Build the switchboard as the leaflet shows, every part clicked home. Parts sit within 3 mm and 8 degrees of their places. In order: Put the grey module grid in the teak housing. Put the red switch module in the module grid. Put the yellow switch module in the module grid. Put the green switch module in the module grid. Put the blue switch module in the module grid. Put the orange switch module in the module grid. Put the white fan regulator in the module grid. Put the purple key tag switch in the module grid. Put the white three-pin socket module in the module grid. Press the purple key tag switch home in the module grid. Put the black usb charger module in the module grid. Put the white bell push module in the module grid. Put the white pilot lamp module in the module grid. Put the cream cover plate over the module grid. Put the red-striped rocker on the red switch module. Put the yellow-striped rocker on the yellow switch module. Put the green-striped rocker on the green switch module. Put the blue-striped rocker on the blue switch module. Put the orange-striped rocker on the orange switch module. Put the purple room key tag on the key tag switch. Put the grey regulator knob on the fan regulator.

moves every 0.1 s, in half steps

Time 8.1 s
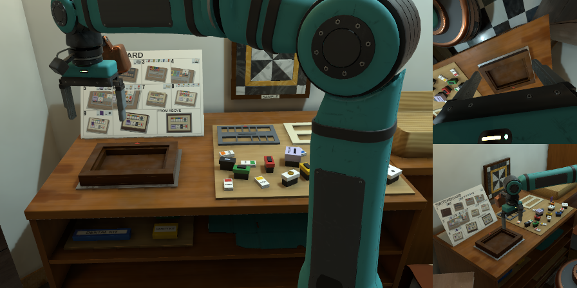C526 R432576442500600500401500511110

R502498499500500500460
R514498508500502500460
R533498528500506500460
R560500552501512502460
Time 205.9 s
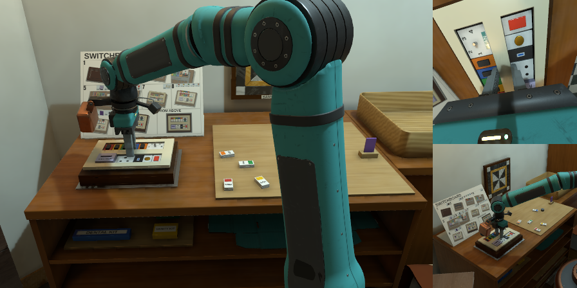C526 R439617476500600500504500400027

R501500497500500500504
hold
hold
hold
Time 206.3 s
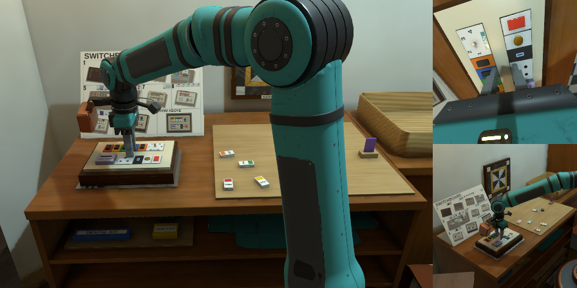C526 R439617475500600500504500400030

hold
R501496502
R501490502501500502470
hold
hold
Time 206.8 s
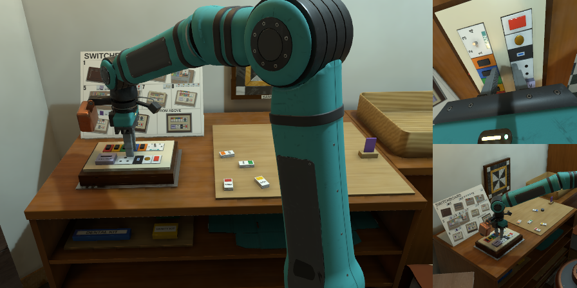C526 R439617476500600500504500400030

hold
hold
hold
hold
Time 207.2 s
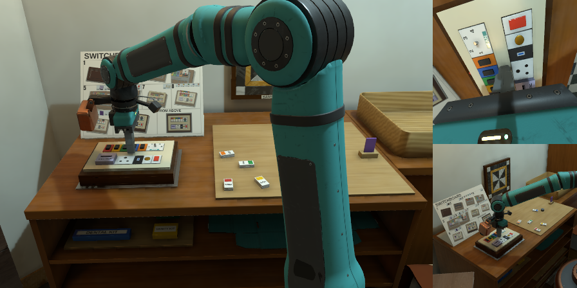C526 R439616476500600500504500400000

hold
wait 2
R503504496
R503512496
R501518497
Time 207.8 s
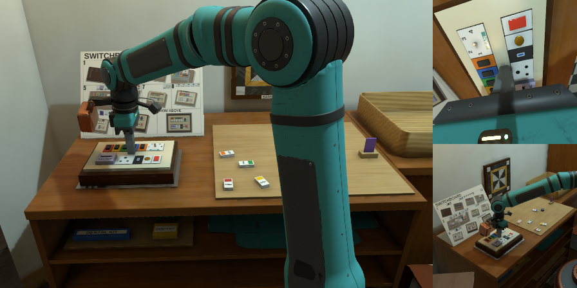C526 R439618476500600500504500400000

R502518499
R502520499
R502526499
hold
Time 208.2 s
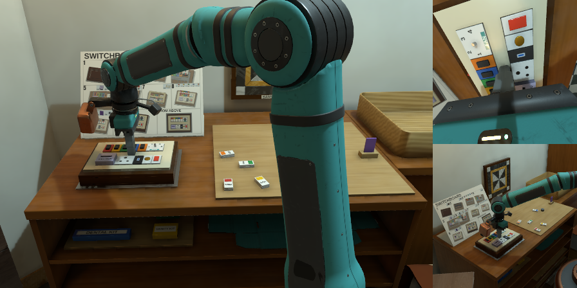C526 R439618476500600500504500400000

R502522499
R502514499
R502504499
hold
R502502499
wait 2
R504480498
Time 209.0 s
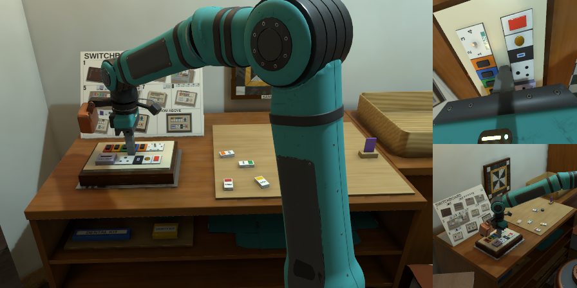C526 R439618476500600500504500400000

R512460493
R544448481
R579452466500500500540
R609468457500500500540
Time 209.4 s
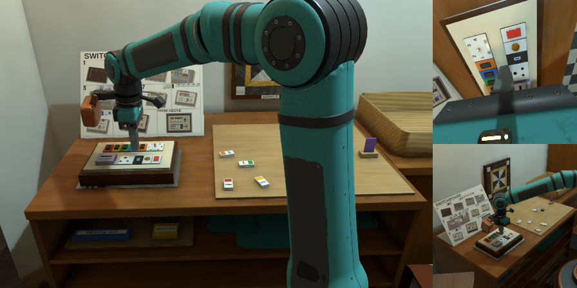C526 R444612474500600500504500400006

R618482454500500500540
R620492453500500500528
R622496452
R622498452
